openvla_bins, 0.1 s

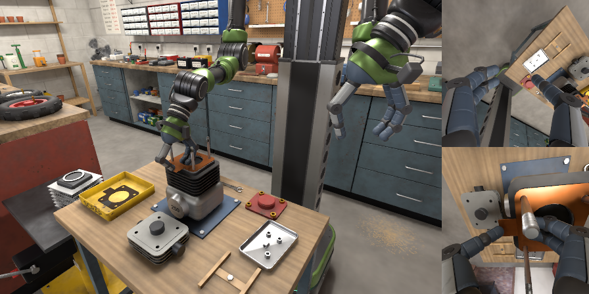R -121 60 738, 1 92 39, 60 -32 73, 33, tips 0 -26 129, 12 25 130, -12 24 131. L 255 -30 459, 4 90 44, -100 2 4, 54, tips 0 36 146, 12 -35 146, -12 -34 146. Base. Camera 549, -4 -90 -44

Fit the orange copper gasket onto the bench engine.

128 128 128 128 128 128 37 128 126 129 128 130 128 128 130 129 128 128 128 128 128 128 108 128 128 128 128 128 128 128 128 128 128 128 128
